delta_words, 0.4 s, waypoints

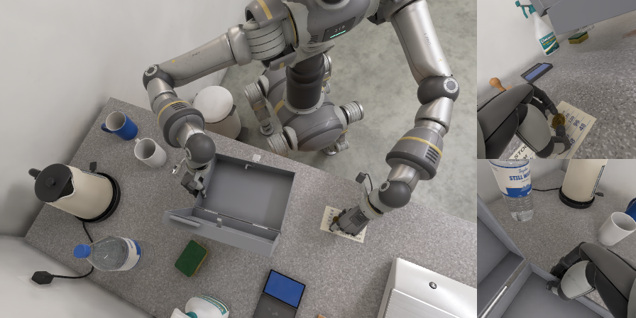R -247 828 195, 26 85 -46, -91 38 19, 0, tips 13 32 104, 18 44 106, 3 46 106, -10 45 101, -24 42 91. L 145 938 128, -29 95 10, 69 13 71, 11, tips 14 -22 91, 15 -54 93, 5 -38 54, -9 -35 49, -18 -35 44. Camera 1861, -15 93 34, 99 16 0

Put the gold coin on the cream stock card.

R up 4 away 1 tipnear 1 tipright 2t506537478i497476485m502480488r500495498l502495498 L right 1 down 10 away 1 tipaway 0 close 11t500498499i501504498m500500500r500500500l500501501
